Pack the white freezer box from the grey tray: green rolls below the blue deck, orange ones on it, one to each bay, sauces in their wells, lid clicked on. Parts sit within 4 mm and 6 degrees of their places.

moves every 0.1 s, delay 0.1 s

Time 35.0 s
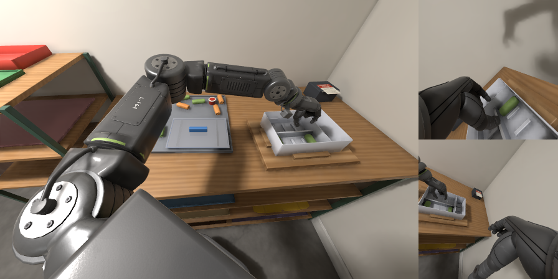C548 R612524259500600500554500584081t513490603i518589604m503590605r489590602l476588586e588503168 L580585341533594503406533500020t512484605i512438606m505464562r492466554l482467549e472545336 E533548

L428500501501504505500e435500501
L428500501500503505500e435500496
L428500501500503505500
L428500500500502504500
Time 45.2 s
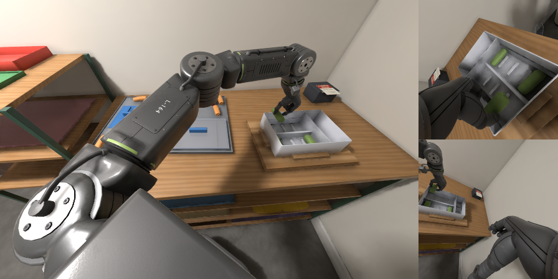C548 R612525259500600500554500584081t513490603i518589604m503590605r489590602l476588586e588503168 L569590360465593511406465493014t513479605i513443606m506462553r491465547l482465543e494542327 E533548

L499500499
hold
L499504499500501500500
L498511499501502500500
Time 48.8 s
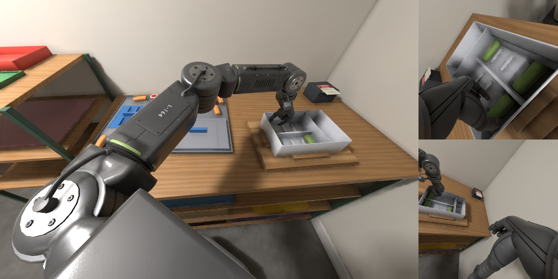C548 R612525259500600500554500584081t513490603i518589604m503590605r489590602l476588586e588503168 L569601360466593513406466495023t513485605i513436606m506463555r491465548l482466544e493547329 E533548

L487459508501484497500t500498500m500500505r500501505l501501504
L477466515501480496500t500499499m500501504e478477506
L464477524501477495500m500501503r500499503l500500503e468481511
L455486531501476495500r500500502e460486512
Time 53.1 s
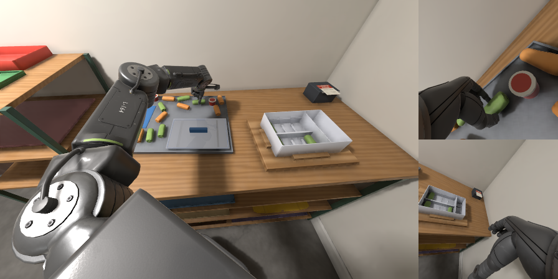C548 R612525259500600500554500584081t513490603i518589604m503590605r489590602l476588586e588503168 L485614420486599498516500401014t512479605i512442606m506463563r492466555l482467550e451550338 E533548

Lt501491497i502510496m500500497r500500497l501500498
L500493499501501500500t501489497i502511497
L500480498501503500500t501487497i502512497m500500497r500500498l501500498
L506466495502508500500m500500497r500500498l500500498
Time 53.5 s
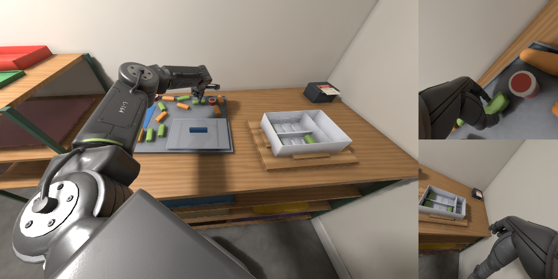C548 R612525259500600500554500584081t513490603i518589604m503590605r489590602l476588586e588503168 L485614420486599498515500401013t513480604i513444605m506463560r492466553l482467548e450550338 E533548

L517456489503514500500i501511497r500500498e486476495
L531453482504519500500m500500497r500500498l500500498e489474495
L542456476505521500500e493476495
L551462472505521499500m500500497r500500498l500499498e499480496
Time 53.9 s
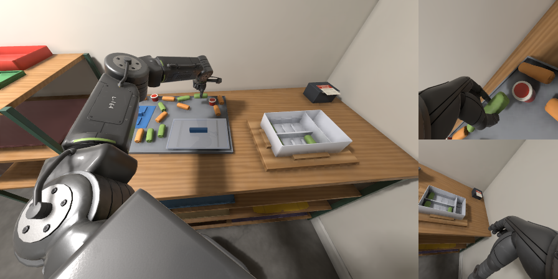C548 R612525259500600500554500584081t513490603i518589604m503590605r489590602l476588586e589503168 L489601417486599503502503400013t513479604i513443605m506463557r492466551l482467546e446544336 E533548

L556467470505521499500e505483497
L558472468504521499500e510486498
L560477467504522499500m500499499r500499499l500499499e513490499
L561483466504523498500e516492500
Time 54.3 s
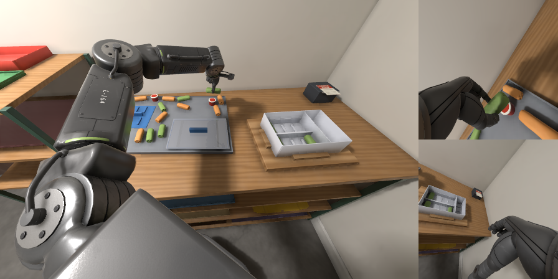C548 R612525259500600500554500584081t513490603i518589604m503590605r489590602l476588586e588503168 L507590408488599512478509403013t513479604i513443605m506463554r492467549l482466544e446537335 E533548

L562489466504523497500e518494500
L562493466505523497500e521497501
L562497466505523497500m500500499r500499499e524499501
L562499466504523497500e526501501
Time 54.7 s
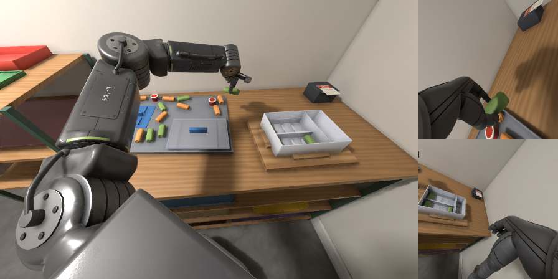C548 R612525259500600500554500584081t513490603i518589604m503590605r489590602l476588586e588503168 L528585398494598520454515412014t513479604i513443605m506462553r492466548l482465543e452535335 E533548

L562500466504523496500e528504501
L562500466504523496500e530505500
L562500467504523495500e532506499
L562499467503524495500e534506498
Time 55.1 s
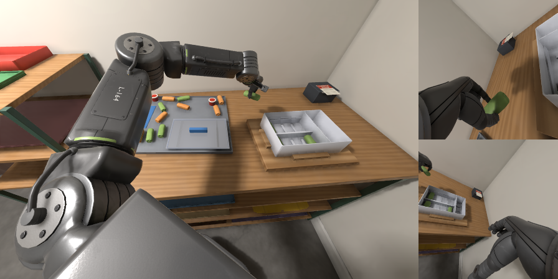C548 R612525259500600500554500584081t513490603i518589604m503590605r489590602l476588586e588503168 L549585387503597525434521428014t513479604i513443605m506462552r492465547l482465543e461535335 E533548

L562500467503524495500e536508497
L561499467503523495500e538511496
L561500467502523494500e540513494
L561500468502523494500e541516492
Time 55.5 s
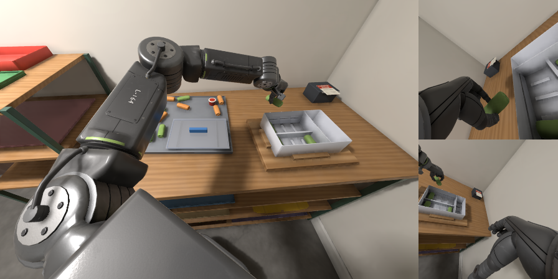C548 R612525259500600500554500584081t513490603i518589604m503590605r489590602l476588586e588503168 L570585376514595526418526449014t513479604i513443605m506462552r492465547l482465543e472537334 E533548

L561501469502523494500e542520489
L554504473502523494500e540528490
L541509479502522494500e530532492
L526513487501520494500
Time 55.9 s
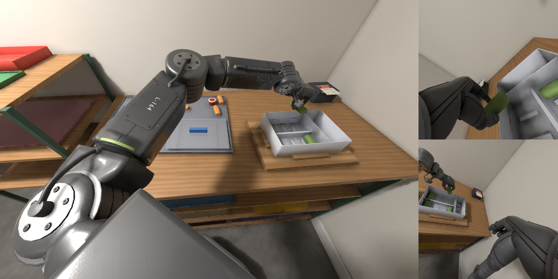C548 R612525259500600500554500584081t513490603i518589604m503590605r489590602l476588586e588503168 L591586366526594522409531473014t513479604i513443605m506462552r492465547l482465543e486543331 E533548

L512514494501515495500
L503512498500510496500
hold
hold
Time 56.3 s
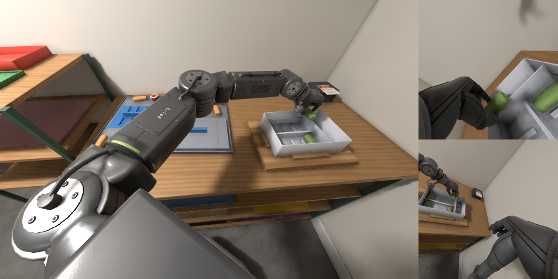C548 R612524259500600500554500584081t513490603i518589604m503590605r489590602l476588586e588503168 L598590362534592517407536491014t513479604i513443605m506462552r492465547l482465543e491552330 E533548

hold
hold
hold
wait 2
L497499499
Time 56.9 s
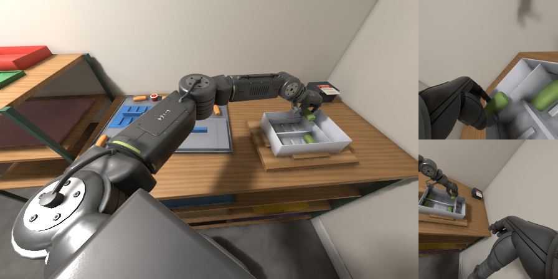C548 R612524259500600500554500584081t513490603i518589604m503590605r489590602l476588586e588503168 L598591362536592517407537493014t513479604i513443605m506462552r492465547l482465543e490554331 E533548

hold
hold
hold
hold
L498507500501501500500
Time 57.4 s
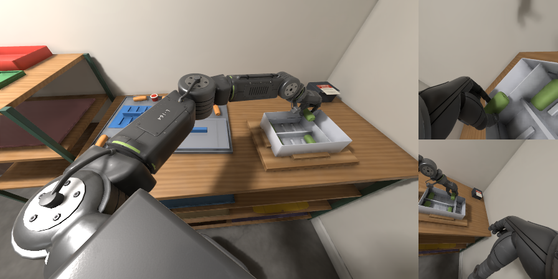C548 R612524259500600500554500584081t513490603i518589604m503590605r489590602l476588586e588503168 L598591362536592517407537493014t513479604i513443605m506462552r492465547l482465543e490554331 E533548

L499517501501502500500
L499527501
L500532500
L500533500
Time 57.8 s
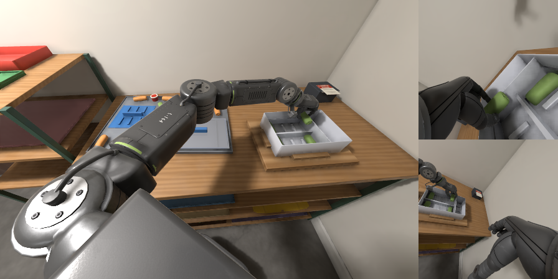C548 R612524259500600500554500584081t513490603i518589604m503590605r489590602l476588586e588503168 L598597363536592517407537495014t513479604i513443605m506462552r492465547l482465543e491557330 E533548

L500531500
L499525499
L499517499
L499508499
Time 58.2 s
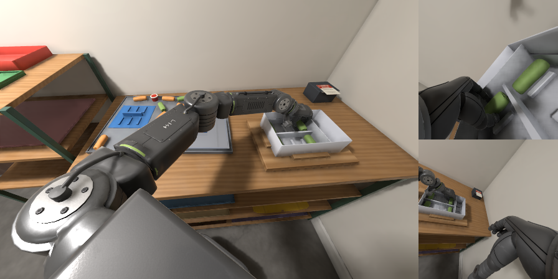C548 R612524259500600500554500584081t513490603i518589604m503590605r489590602l476588586e588503168 L598607363536592517407537495014t513479604i513443605m506462552r492465547l482465543e492564329 E533548

L499503499
hold
hold
L499500500
hold
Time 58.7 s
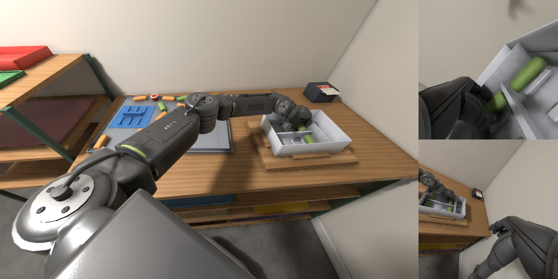C548 R613524259500600500554500584081t513490603i518589604m503590605r489590602l476588586e588503168 L599608363536592517407537495013t512478604i513443605m506462552r492465547l482465543e493566329 E533548

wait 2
Lt501490498i501510498r500499500
Lt501496499i501504499
Lt500501500i500499500r500501500
Lr500501500
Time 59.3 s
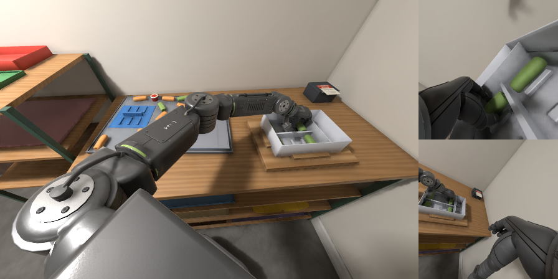C548 R612524259500600500554500584081t513490603i518589604m503590605r489590602l476588586e588503168 L599608363536592517407537495014t512479604i512442605m506462552r492464547l482465543e493565329 E533548

Lt500502500i500499500
Lt500503500i500499500
Li500499500
Lt500504501
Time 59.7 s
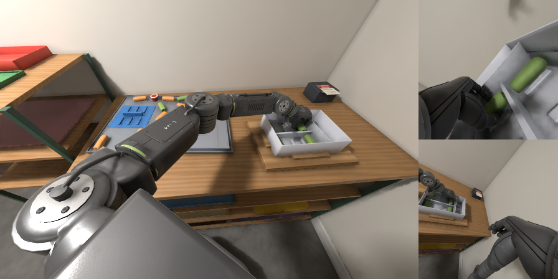C548 R612524259500600500554500584081t513490603i518589604m503590605r489590602l476588586e588503168 L599608363536592517407537495015t512479604i512440605m506462552r492465547l482465543e493565329 E533548

hold
L497495500t500505501
L496490500
L496480500t500505500
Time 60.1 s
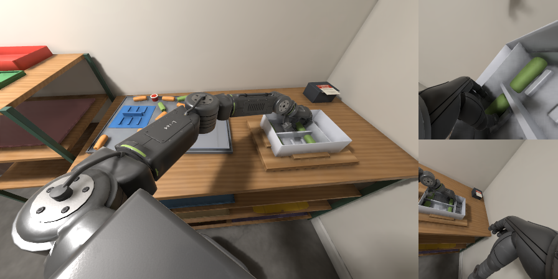C548 R612524259500600500554500584081t513490603i518589604m503590605r489590602l476588586e588503168 L598607363536592517407537495017t512480604i512439605m506462552r492465547l482465543e493565329 E533548

L497469499t500501500m500501504r500500502l500500501
L494457498t501499500m500501505r500501503l500502504
L488449498500500502500m500500505l500501503
L472454498500499503500m499500505r500501505e471464512
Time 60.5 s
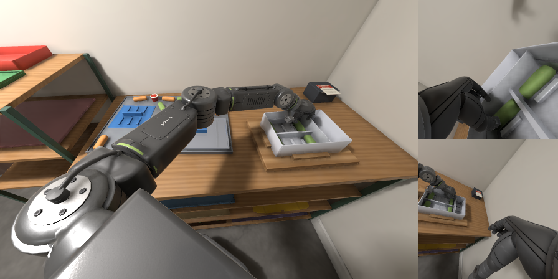C548 R612524259500600500554500584081t513490603i518589604m503590605r489590602l476588586e588503168 L598599363536592517407537495020t512484604i512439605m506463556r492465549l482466545e491560330 E533548

L453465497500499504500m499500505l501500501
L437480497499499504500m500501503l500500501
L428491497499499505500m500500502r500500502l501501503
L426497496499499505500
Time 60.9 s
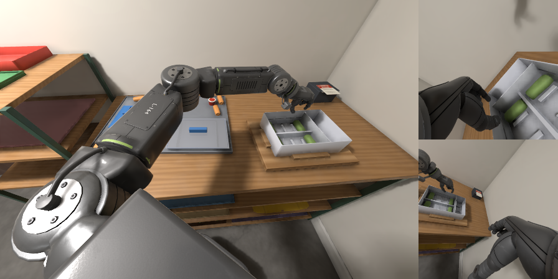C548 R612524259499600500554500584081t513490603i518589604m503590605r489590602l476588586e588503168 L585586362532593518406534494019t512483605i512439605m505464561r492467554l482467547e477549335 E533548

L426499496499499505500e431490504
L426500495498499505500l500500501e432492499
L426500495498500505500
L426500495498500505500
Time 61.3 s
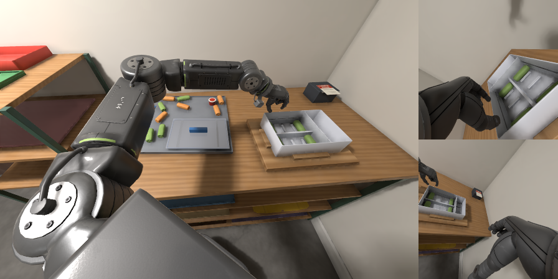C548 R612524259500600500554500584081t513490603i518589604m503590605r489590602l476588586e588503168 L561586361528594518405529492019t512483605i512439605m505464562r492467555l482468550e454545338 E533548

L426501496498499505500
L426500496499499505500
L426500496499499506500
L426500496499499506500
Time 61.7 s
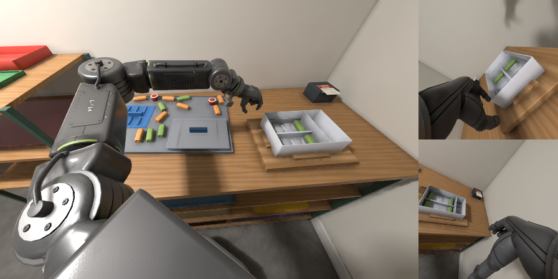C548 R613524259500600500554500584081t513490603i518589604m503590605r489590602l476588586e588503168 L537586360523596517404525491019t512483605i512439605m505464562r492467555l482467550e432546334 E533548

L427501496499500505500
L427501496498500505500
L427500496498499505500
L426500496499499505500
